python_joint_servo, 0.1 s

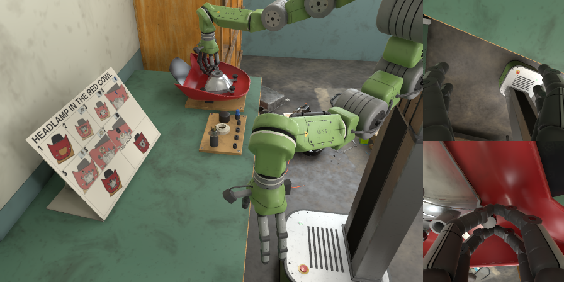R joints 20 57 -4 37 145 109 153, 646 -407 57, 0 0 -100, 88 -47 0, 0, tips 19 -4 146, 18 6 147, -18 5 146, -18 -5 145. L joints 48 -17 79 49 56 -143 119, 362 506 126, 0 0 -100, 36 -93 0, 126, tips 18 74 147, 18 -74 147, -18 -74 147, -18 74 147. Torso joints 789. Base. Camera 386 979 730, 14 -78 -61, -99 -17 -2
right.servo_j([0.357, 0.987, -0.062, 0.643, 2.535, 1.902, 2.666])
right.gripper.move(0.000)
right.move_thumb(0.019, -0.004, 0.146)
right.move_index(0.018, 0.006, 0.147)
right.move_middle(-0.018, 0.005, 0.146)
right.move_ring(-0.018, -0.005, 0.145)
left.servo_j([0.836, -0.291, 1.370, 0.852, 0.983, -2.495, 2.080])
left.gripper.move(0.126)
left.move_thumb(0.018, 0.074, 0.147)
left.move_index(0.018, -0.074, 0.147)
left.move_middle(-0.018, -0.074, 0.147)
left.move_ring(-0.018, 0.074, 0.147)
torso.move(0.789)
base.move(0.000, 0.000, 0.000)

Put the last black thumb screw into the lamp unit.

right.servo_j([0.357, 0.963, -0.037, 0.688, 2.502, 1.966, 2.839])
right.move_thumb(0.019, 0.000, 0.142)
right.move_index(0.018, -0.004, 0.140)
right.move_middle(-0.018, -0.003, 0.140)
right.move_ring(-0.018, 0.003, 0.140)
left.servo_j([0.837, -0.291, 1.370, 0.852, 0.984, -2.495, 2.079])
